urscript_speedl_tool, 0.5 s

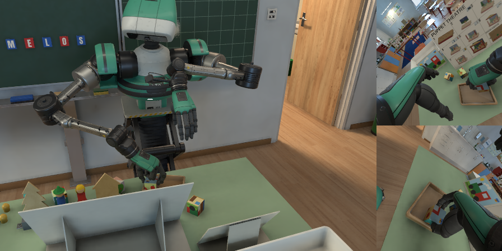R -131 720 966, 2 100 1, 100 -2 -8, 41, tips 16 20 124, 24 75 125, 6 75 125, -10 43 56, -22 42 51. L -26 523 1004, 0 100 0, -28 0 96, 96, tips 15 12 123, 21 -106 124, 4 -106 125, -13 -107 122, -28 -104 102. Camera 772, 1 45 89, 100 -1 0

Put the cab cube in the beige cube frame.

speedl(in_tool([-0.007, -0.006, 0.009, 0.00, 0.00, 0.00]), a=5) # right
rq_move(187) # right
set_thumb([0.000, 0.000, 0.000]) # right
set_index([0.000, 0.000, 0.000]) # right
set_middle([0.000, 0.000, 0.000]) # right
set_ring([0.000, 0.000, 0.000]) # right
set_little([0.000, 0.000, 0.000]) # right
speedl(in_tool([0.000, 0.000, 0.000, 0.00, 0.00, 0.00]), a=5) # left
rq_move(0) # left
set_thumb([0.000, 0.000, 0.000]) # left
set_index([0.000, 0.000, 0.000]) # left
set_middle([0.000, 0.000, 0.000]) # left
set_ring([0.000, 0.000, 0.000]) # left
set_little([0.000, 0.000, 0.000]) # left
